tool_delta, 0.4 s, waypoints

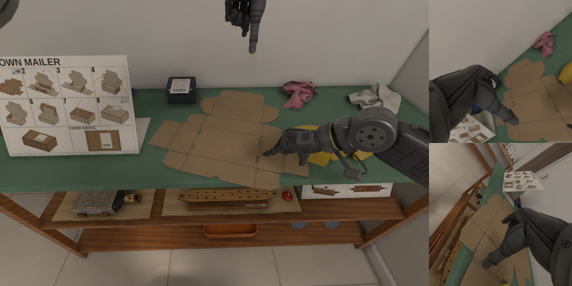R 179 392 329, -6 95 30, -96 -13 23, 60, tips 13 -11 103, 13 88 104, 5 37 63, -8 34 56, -18 32 50. L 68 134 428, 2 100 -1, 5 -1 -100, 60, tips 13 11 103, 13 -88 104, 5 -37 62, -8 -33 55, -18 -33 50. Base. Head -2 45. Camera 488, 0 71 70, 100 0 0

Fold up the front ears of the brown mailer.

R500500500500500500499t500500500i500501500m500500500r500500500l500500500 L491489521485534464499t500500500i500499500m500500500r500500500l500500500 B500500500 E500500
